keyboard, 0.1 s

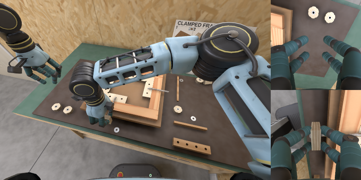R -124 426 192, -1 100 0, 26 0 97, 12, tips 19 -14 130, 19 14 130, -19 15 130, -19 -14 130. L -344 330 319, 0 100 0, -100 0 0, 27, tips 19 21 131, 19 -21 131, -19 -21 131, -19 21 131. Base. Head 0 52. Camera 528, 0 79 61, 100 0 0

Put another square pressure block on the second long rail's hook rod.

R> d1 w2 x12
